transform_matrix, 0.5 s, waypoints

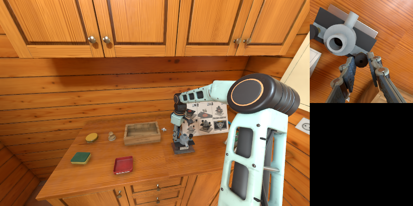R 535 22 128, 0 0 -100, -84 55 0, 26. Base. Camera 11 140 662, 88 5 -48, 6 -100 0
matrix: -0.550 -0.835 0.001 0.535 -0.835 0.550 0.000 0.022 0.000 -0.001 -1.000 0.128; gripper: 0.026
base: 0.000 0.000 0.000

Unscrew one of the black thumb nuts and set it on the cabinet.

matrix: 0.227 -0.974 0.003 0.536 -0.974 -0.227 -0.002 0.021 0.002 -0.002 -1.000 0.128; gripper: 0.000
